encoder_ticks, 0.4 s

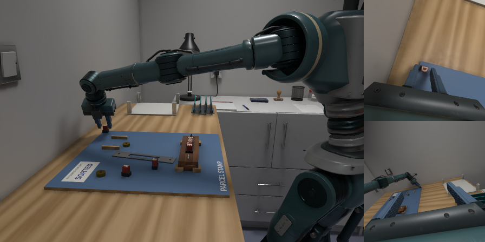R joints 26 18 -20 139 -126 62 1, 400 -2 318, 49 87 -7, 87 -49 -4, 110. L joints 73 51 -81 19 -61 67 -73, 573 583 42, 42 -25 -87, -52 -85 0, 30. Torso joints 456. Base. Camera -451 830 363, 83 -48 -29, -50 -87 1
2340,2251,1820,3628,611,2759,2060,110,2877,2631,1123,2265,1359,2816,1219,30,456,0,0,2048

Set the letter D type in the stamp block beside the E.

2340,2251,1820,3628,611,2758,2060,110,2874,2615,1126,2233,1363,2820,1202,30,456,0,0,2048
